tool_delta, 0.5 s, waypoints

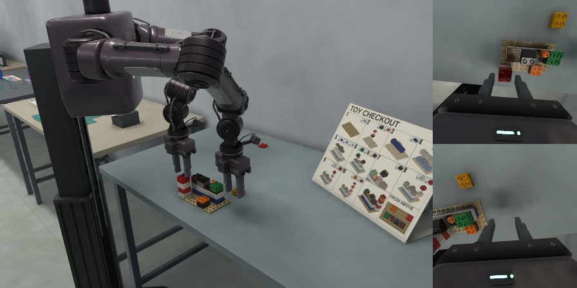R 16 569 1032, 1 100 0, 60 0 -80, 44. L -152 554 1166, 0 100 0, 68 0 -74, 44. Base. Camera 658, -3 37 93, 100 7 0

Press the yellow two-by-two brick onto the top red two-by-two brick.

R577421522500499486500 L599481486500500531500 B500500500
